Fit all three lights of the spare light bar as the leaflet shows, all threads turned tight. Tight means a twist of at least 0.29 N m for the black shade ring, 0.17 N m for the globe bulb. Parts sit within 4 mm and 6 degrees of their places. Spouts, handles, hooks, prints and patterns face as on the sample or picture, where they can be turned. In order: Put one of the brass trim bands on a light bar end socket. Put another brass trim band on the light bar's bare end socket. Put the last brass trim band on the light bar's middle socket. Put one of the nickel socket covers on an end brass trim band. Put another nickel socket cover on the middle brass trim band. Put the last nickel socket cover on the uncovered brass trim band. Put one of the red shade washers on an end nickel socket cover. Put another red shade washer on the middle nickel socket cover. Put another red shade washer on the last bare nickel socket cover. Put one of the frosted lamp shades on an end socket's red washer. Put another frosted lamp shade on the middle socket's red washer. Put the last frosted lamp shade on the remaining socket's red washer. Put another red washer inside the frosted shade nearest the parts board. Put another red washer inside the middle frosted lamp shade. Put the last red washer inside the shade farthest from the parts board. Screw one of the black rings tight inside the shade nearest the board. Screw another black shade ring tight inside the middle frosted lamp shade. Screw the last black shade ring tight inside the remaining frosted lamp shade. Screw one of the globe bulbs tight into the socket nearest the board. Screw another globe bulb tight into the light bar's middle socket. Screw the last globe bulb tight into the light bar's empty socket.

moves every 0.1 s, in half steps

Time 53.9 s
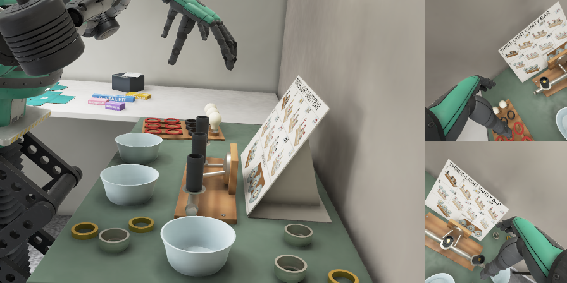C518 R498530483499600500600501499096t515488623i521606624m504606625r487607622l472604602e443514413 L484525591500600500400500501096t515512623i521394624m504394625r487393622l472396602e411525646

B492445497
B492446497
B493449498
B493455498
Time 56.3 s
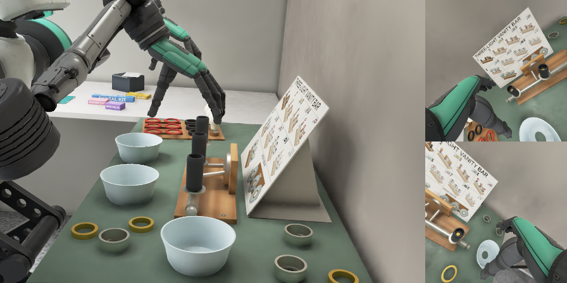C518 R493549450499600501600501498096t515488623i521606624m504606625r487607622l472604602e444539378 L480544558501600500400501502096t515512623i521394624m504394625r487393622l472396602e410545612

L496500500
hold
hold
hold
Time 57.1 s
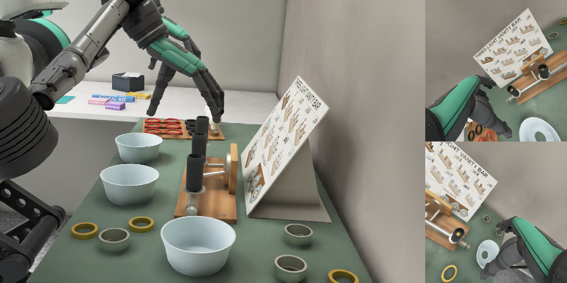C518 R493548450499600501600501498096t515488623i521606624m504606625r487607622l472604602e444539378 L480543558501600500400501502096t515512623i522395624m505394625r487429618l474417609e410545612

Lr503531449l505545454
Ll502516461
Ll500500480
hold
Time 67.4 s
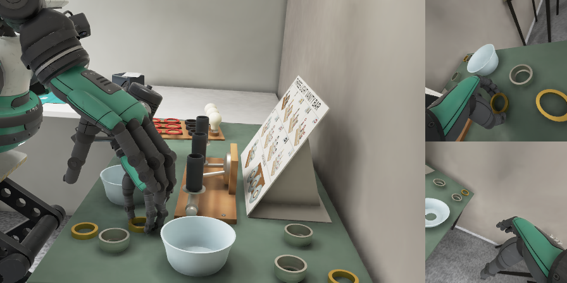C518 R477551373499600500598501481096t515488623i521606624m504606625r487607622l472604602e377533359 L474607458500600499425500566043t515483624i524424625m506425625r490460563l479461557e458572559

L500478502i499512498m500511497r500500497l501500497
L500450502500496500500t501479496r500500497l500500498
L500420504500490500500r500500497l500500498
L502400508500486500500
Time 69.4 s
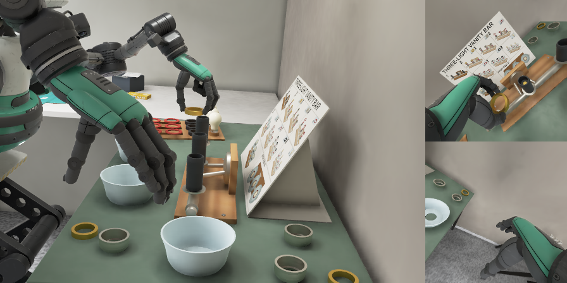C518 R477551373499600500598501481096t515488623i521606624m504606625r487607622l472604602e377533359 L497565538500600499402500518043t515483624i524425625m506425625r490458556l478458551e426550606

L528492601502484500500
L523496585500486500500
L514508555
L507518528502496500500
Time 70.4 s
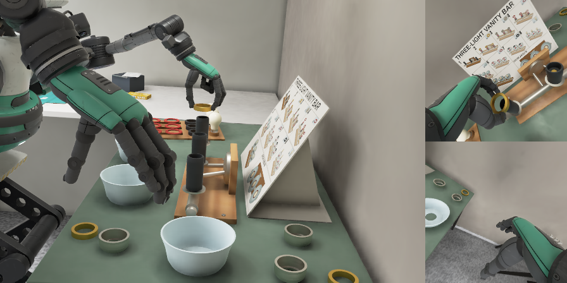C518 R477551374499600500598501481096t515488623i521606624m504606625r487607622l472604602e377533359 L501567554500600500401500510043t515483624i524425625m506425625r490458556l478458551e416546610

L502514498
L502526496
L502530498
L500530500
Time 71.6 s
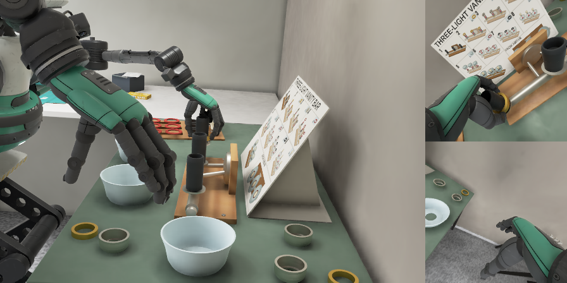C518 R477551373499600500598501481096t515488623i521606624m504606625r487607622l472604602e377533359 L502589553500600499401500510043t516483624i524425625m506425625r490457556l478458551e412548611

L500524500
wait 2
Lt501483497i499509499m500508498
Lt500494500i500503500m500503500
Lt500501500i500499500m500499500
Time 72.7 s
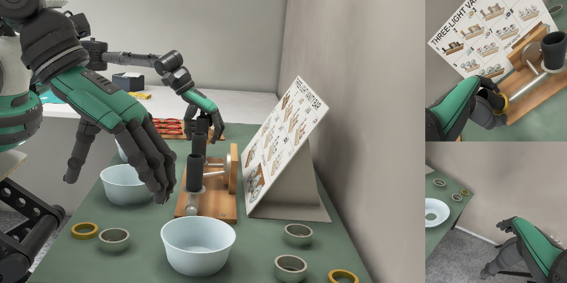C518 R477551373499600500598501481096t515488623i521606624m504606625r487607622l472604602e377533359 L502590553500600499401500510053t516488624i524419625m507420625r490458556l478459551e412548611

Lt499502500r500502506l500501504
Lt499500500r500501504l501503505
Ri501500500r500487501l500497502 Li499500500l501502505
Ri502500500m501500500r500460494l502476507 Lr501502503l501501504
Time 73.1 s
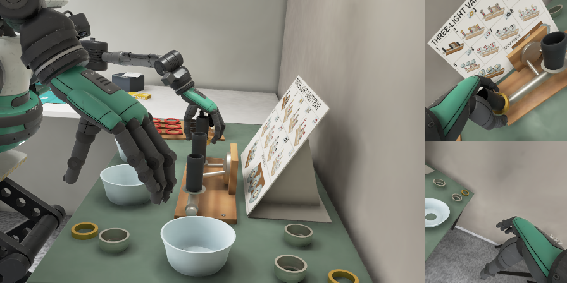C518 R477551373499600500598501481096t515488623i522605624m504606625r487597623l472602604e377533359 L502590553500600499401500510056t515489624i524418625m507419625r490459561l478461557e412548611

Ri502500500m502500500r502440468l506444494 Lr501502503
Rm502500500r503451451l507441464 Lr500501503l501500502
Rr502478455l504465454
Rr501496477l501493469 Lr500499501
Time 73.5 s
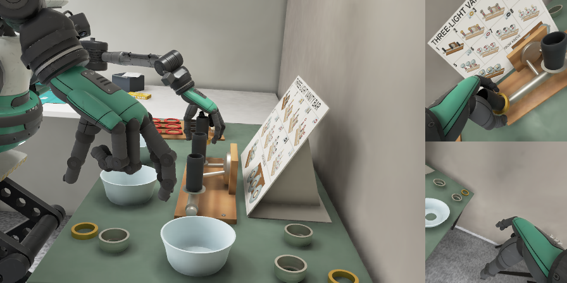C518 R477551373499600500598501481096t515488623i523606624m506606625r490540571l478538568e377533359 L502590553500600499401500510055t515489624i523418625m507419625r490461564l479461559e412548611

Rl500501487 Lr500499501
Rt500501500i500497501m500499500r500501497l501501495 Lr500499501
R512506508t500506501i500490501m500493500 L496488508
R531514517500502500500t500511501i500486501m500488500r500500499 L495470518r500500501
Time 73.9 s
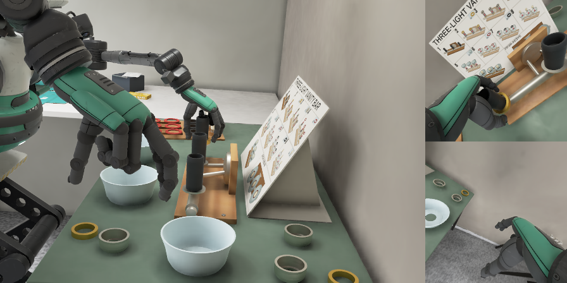C518 R479552374499600500598501481093t515492624i523598626m506602625r490540566l479539560e377533358 L501588554500600499401500510055t515489624i523418625m507419625r490460565l479461559e412548611

R555524528500508500500t500514501i501489500m500488500 L492456542
R576532539500514498500t500506500i501497500m500495500 L485452567
R586536547500516498500t500505500i500498500m500495500 L479454587
R588538549500518498500t500507500i500496500l500500499 L478458595500498500500e428440505
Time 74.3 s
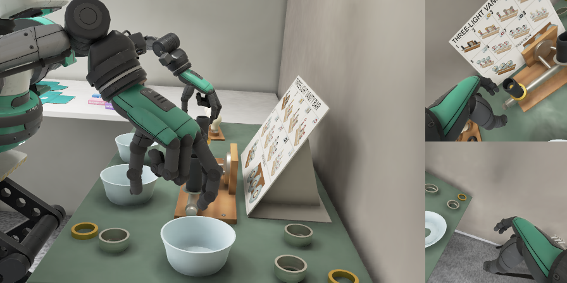C518 R495558382499600500596501472073t515503624i524590626m506592625r490540566l479539560e394536357 L498579569500600500401500510055t515489624i523418625m507419625r490460566l479461559e402538614

R590540548500518500500t500501500i500501500m500499500 L478462599e432450499
R592540548500518500500t500499500i500501500m500499500 L478464599e438458494
R592538548500518498500t500498500i500501500 L478466599e446464492
R590536548498518498500 L476464599500498500500e454474492
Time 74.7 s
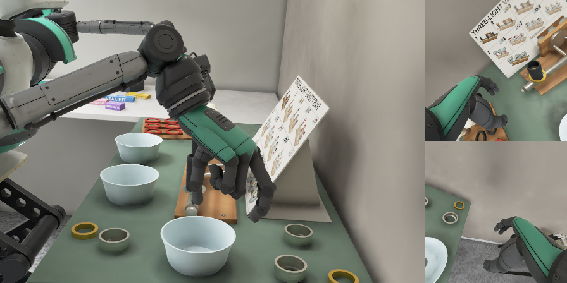C518 R514565392499600500591501460071t515504624i524590626m506590625r490540566l479539559e418544361 L493571589500600499400500510055t515489624i523418625m507419625r490460566l479461559e388528613

R590538548498518498500l500500501 L476464601
R590538548500518498500 L476466601
R592538546500518498500 L476468599
R592538546498518498500 L476466599
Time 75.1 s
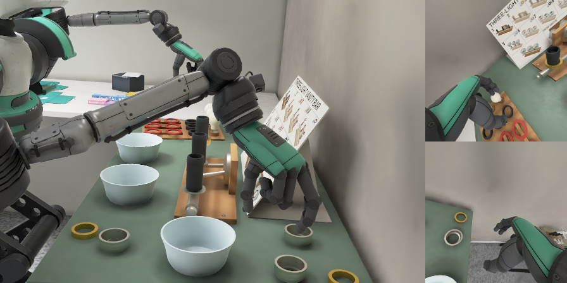C518 R532573402499600500586501448071t515504624i524590626m506590625r490540566l479539560e437549373 L488563610500600499400500509055t515489624i523418625m507419625r490460566l479461559e381525611

R592538548498518498500 L478464599502498500500
R590538548500518498500 L478466597
R590538546500518498500 L479470587
R590538546500518498500 L483476573
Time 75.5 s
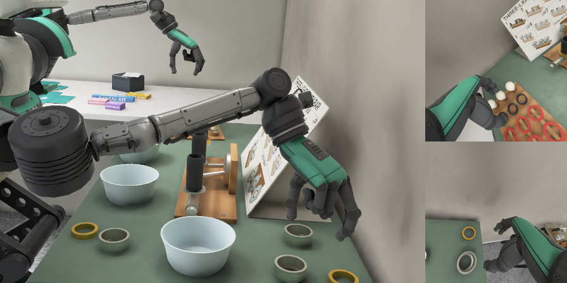C518 R551581412499600500578501438071t515504624i524590626m506590625r490540566l479539560e453550391 L484556629500600500400501508055t515489624i523418625m507419625r490460566l479461559e381526611

R582538541498516498500 L488484551
R567540533498514498500 L491490530
R543536518500510498500 L495496516
R518528507500506496500
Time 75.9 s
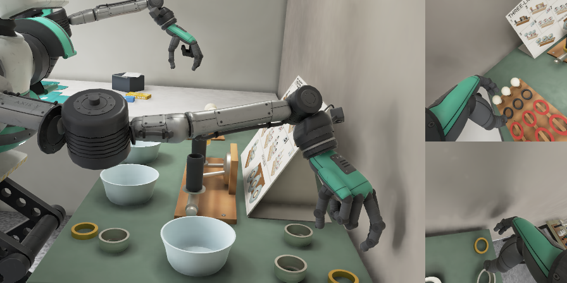C518 R563588418499600500572501431071t515504624i524590626m506590625r490540566l479539560e463548411 L482554635500600500400500508055t515489624i523418625m507419625r490460566l479461559e382527612

R504520498 L498502502
R500514496
hold
hold
R500502500
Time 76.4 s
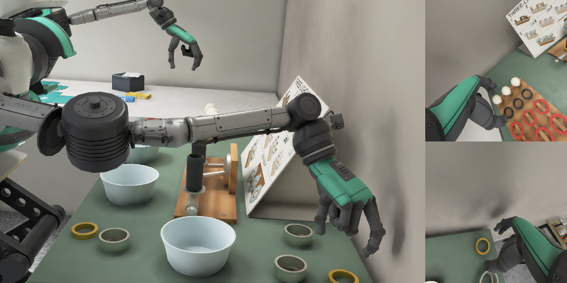C518 R563590418500600500572500430071t515504624i524590626m506590625r490540566l479539560e463549412 L482554635500600500400500508055t515489624i523418625m507419625r490460566l479461559e382527612

hold
hold
R502520496
R506540494
R508558490
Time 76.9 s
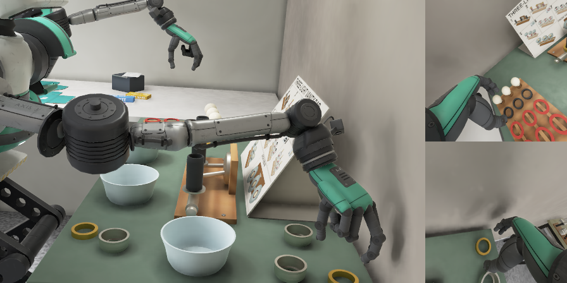C518 R564594417500600500572500430071t515504624i524590626m506590625r490540566l479539560e463550412 L482554635500600500400500508055t515489624i523418625m507419625r490460566l479461559e382527612

R508564490
R506556494
R504540498
R500530500
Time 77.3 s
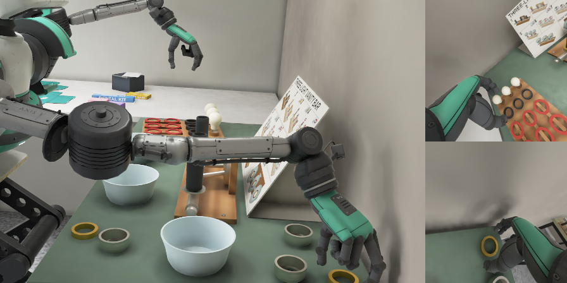C518 R565605416500600500572500430071t515504624i524590626m506590625r490540566l479539560e463553416 L482554635500600500400500508055t515489624i523418625m507419625r490460566l479461559e382527612

R500524498
R500514498
R500506500
hold
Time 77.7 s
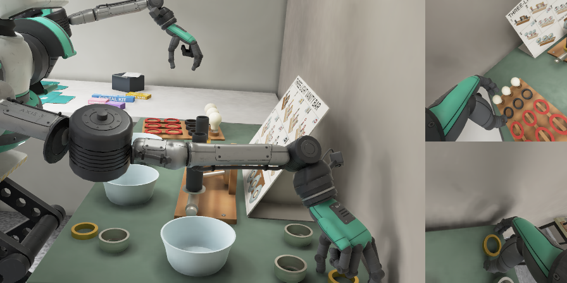C518 R565608416500600500572499430071t515504624i524590626m506590625r490540566l479539560e463554416 L482554635500600500400500508055t515489624i523418625m507419625r490460566l479461559e382527612

hold
R500504500
R500506500
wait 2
R500502500t500505500i500496500m500495500
R500500500
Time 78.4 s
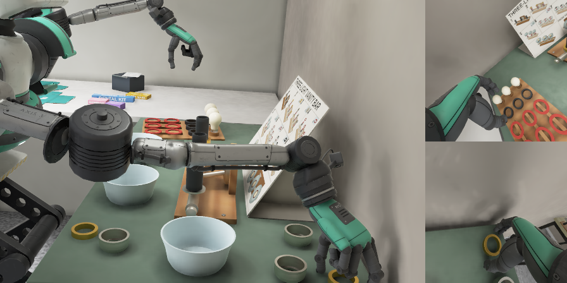C518 R565608416500600500572500430067t515506624i524588626m506587625r490540566l479539560e463554416 L482554635500600500400500508055t515489624i523418625m507419625r490460566l479461559e382527612

Rt500505500i500496500m500495500
Rt500505500i500496500m500495500
R500502500t500504500i500496500m500495500
Rt500504500i500496500m500495500
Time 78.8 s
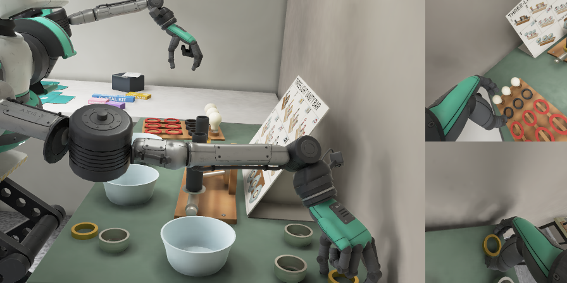C518 R565608416500600500572500430056t515511624i524583626m506581625r490540566l479539560e463554416 L482554635500600500400500508055t515489624i523418625m507419625r490460566l479461559e382527612

Rt500504500i500495500m500495500
Rt500504500i500495500m500495500
Rt500504500i500495500m500495500
Rt500504500i500495500m500495500
Rt500499500i500494500m500495500
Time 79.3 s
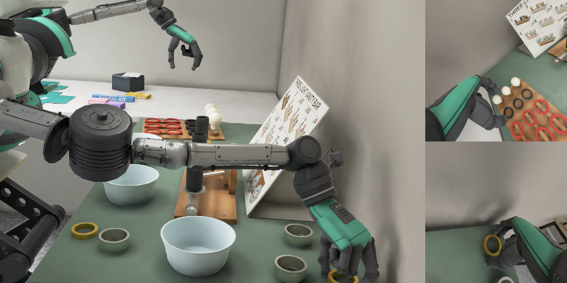C518 R565608416500600500572500430047t515514625i524577626m506575626r490540566l479539560e463554416 L482554635500600500400500508055t515489624i523418625m507419625r490460566l479461559e382527612

Rt500504499i500498499m500498499l500500499
Rt501514498i499496499m500496498r500501498l500500498
Rt502523496i499493498m500493497r500500497l501500497
R500498500t502523496i499490498m500491497r500500497
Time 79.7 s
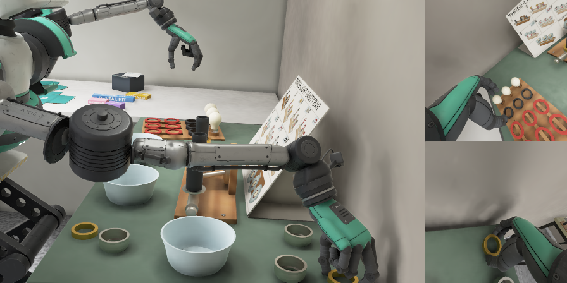C518 R565608416500600500572500430044t515516624i524576625m506574625r490540564l479539558e463554416 L482554635500600500400500508055t515489624i523418625m507419625r490460566l479461559e382527612

R498478502500498500500t501522496i499488498m500489497r500500497l501501497
R492454506500494500500r500500497
R473434521500486500500r500500497l500500498
R452426540500480500500t502522496r500500497l500500498
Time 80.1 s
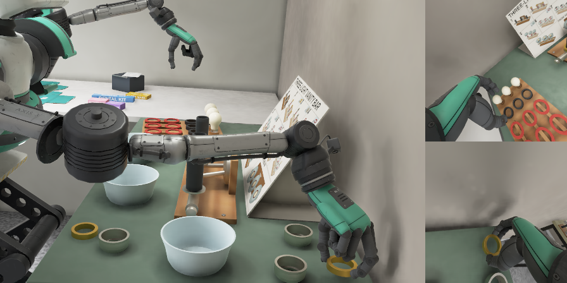C518 R563600418500600500575499434043t515516624i524575625m506573625r490540561l479540555e462553410 L482554635500600500400500508055t515489624i523418625m507419625r490460566l479461559e382527612

R430436555500476500500
R421450565500474502500r500501497l500501498
R415460569500474502500
R415460571502474502500e478504461
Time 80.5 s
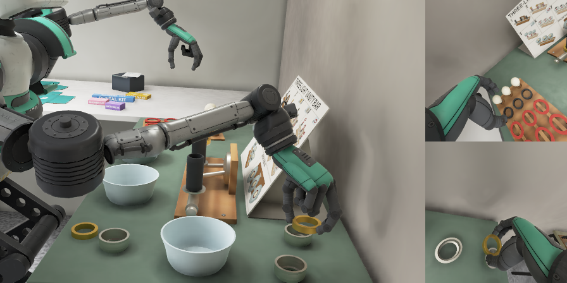C518 R548588430501600499585499448043t515516624i524575625m506573625r490541557l479541552e456552395 L482554635500600500400500508055t515489624i523418625m507419625r490460566l479461559e382527612

R415462571502474502500r499501499l500501499
R415462569500474502500
R417460571500474502500
R417460571500474502500r500502499l500500499
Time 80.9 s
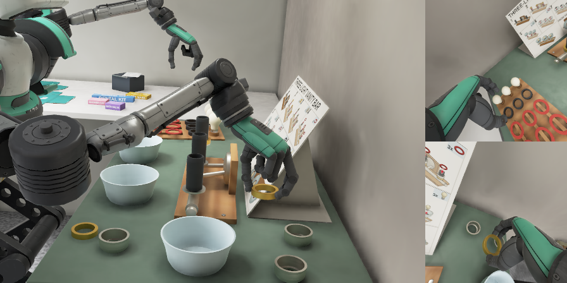C518 R530580445501600499594499465043t515516624i524575625m506573625r490542557l478542552e453553390 L482554635500600500400500508055t515489624i523418625m507419625r490460566l479461559e382527612

R415462571500474502500
R415462571502474502500
R415460571502474502500
R417460571500474502500
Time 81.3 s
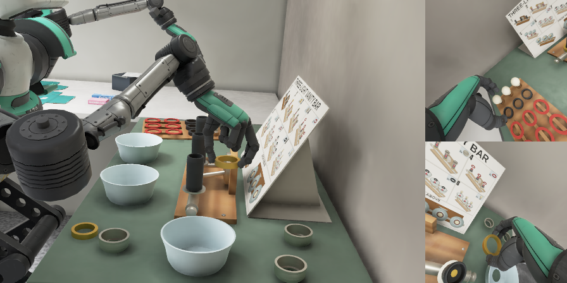C518 R513571459501600500598499482043t515516624i524575625m506573625r490543556l478542551e453550390 L482554635500600500400500508055t515489624i523418625m507419625r490460566l479461559e382527612

R425466565500476502500
R434474557500480502500e513472516
R457492538500486502500e508476508
R479510519e502490502
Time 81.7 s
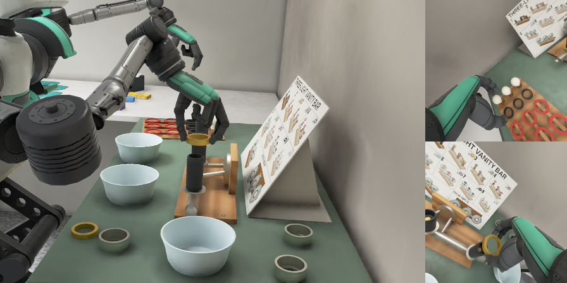C518 R500566471501600499600499496043t515516624i524575625m506573625r490543556l478542551e455546393 L482554635500600500400500508055t515489624i523418625m507419625r490460566l479461559e382527612

R494518506
R498512502
hold
hold
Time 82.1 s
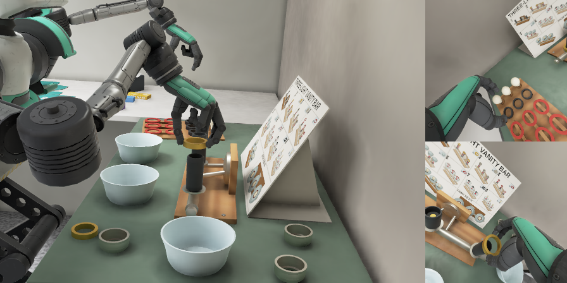C518 R499568471500600499600500497043t515516624i524575625m506573625r490543556l478542551e455547393 L482554635500600500400500508055t515489624i523418625m507419625r490460566l479461559e382527612

hold
R502514500
R502528502t503523496m500490498
R502534502
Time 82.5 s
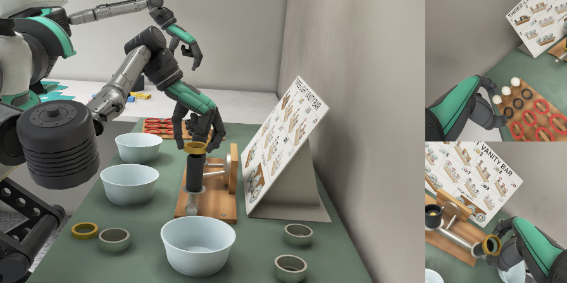C518 R499571472500600499600500497043t515516624i524575625m506574625r490543556l478542551e455548393 L482554635500600500400500508055t515489624i523418625m507419625r490460566l479461559e382527612

R502530500
R500530500
R498532500
R500540500
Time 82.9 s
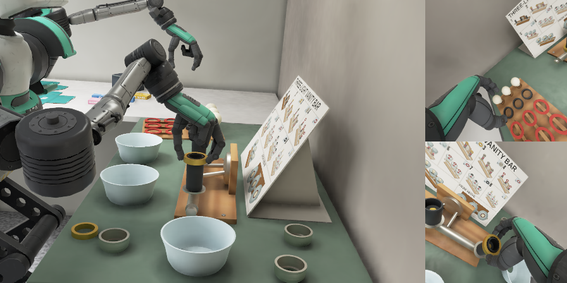C518 R499578472500600499600500497043t516516624i524575625m506574625r490543556l478542551e454550392 L482554635500600500400500508055t515489624i523418625m507419625r490460566l479461559e382527612

R500550500
R500552500
R498552500
R500548500
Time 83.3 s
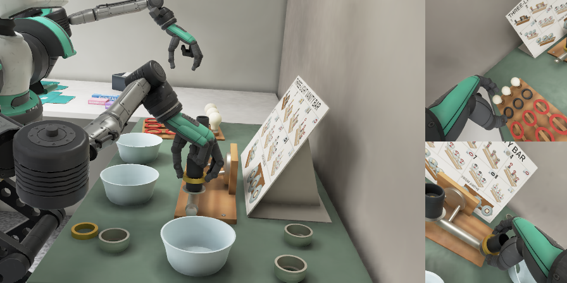C518 R499588472500600499600500497043t516516624i524575625m506574625r490543556l478542551e453555391 L482554635500600500400500508055t515489624i523418625m507419625r490460566l479461559e382527612

R500542500
R500526498
hold
R498506500500498500500
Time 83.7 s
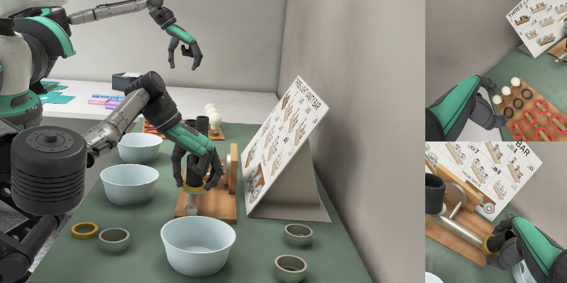C518 R499592472500600500600500497043t516516624i524575625m506573625r490543556l478542551e452556391 L482554635500600500400500508055t515489624i523418625m507419625r490460566l479461559e382527612

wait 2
Rt501517497i499491499m500492498
R500504498t500506500i500497500m500497500
Rt500499500i500501500m500501500
Rt500499500i500501500m500501500
Rt500499500i500502500m500502500
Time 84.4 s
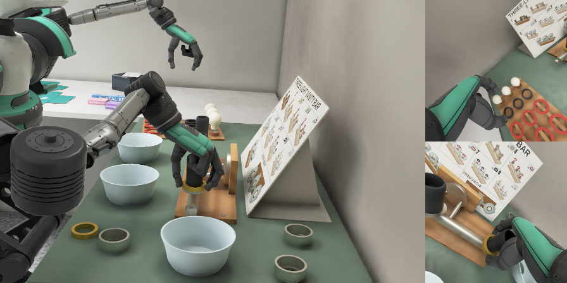C518 R499592472500600500600500498047t516514625i524577625m506575626r490543556l478542551e452556390 L482554635500600500400500508055t515489624i523418625m507419625r490460566l479461559e382527612

Rt500498500i500502500m500502500
Rt500495500i500505500m500507500r500499501l500499501
Rt500497500r500500503
Rt500499500r500499505l501498505
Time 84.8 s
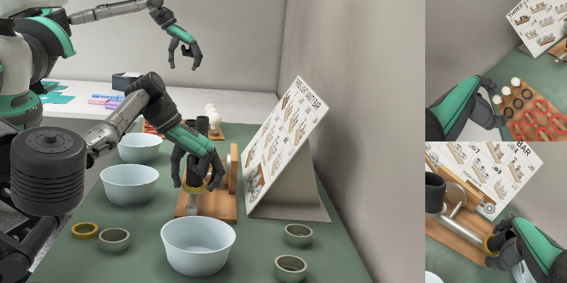C518 R499592472500600500600500498056t515511625i524581626m506581626r490543557l478541551e452557390 L482554635500600500400500508055t515489624i523418625m507419625r490460566l479461559e382527612

Ri499501500r500497505l501499504
R500486500r500498505
R500464500r500499504l500500502
R498436500r500500502
